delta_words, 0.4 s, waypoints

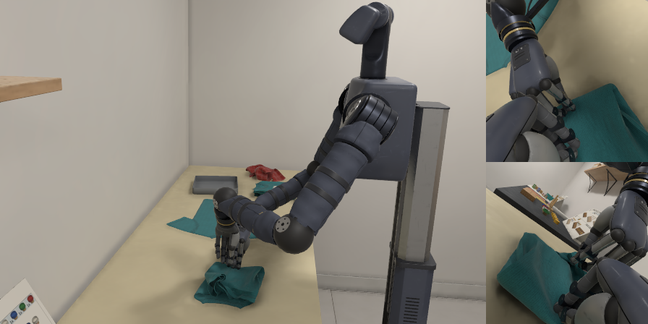R -1 702 1403, -15 88 -45, -29 -47 -83, 0, tips 13 46 123, 22 48 125, 4 49 125, -12 47 122, -28 49 109. L -18 653 1331, -3 96 -26, -11 -27 -96, 0, tips 14 -43 123, 22 -52 126, 4 -49 125, -12 -51 122, -28 -53 109. Base. Camera 726, 1 24 97, 100 -3 0

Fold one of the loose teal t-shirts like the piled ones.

R right 0t506525487i497483492m501493496r500500500l500500500 L left 2 down 24 away 4 cw 1 open 1t500499500i499501499m500500500r500500500l500500500
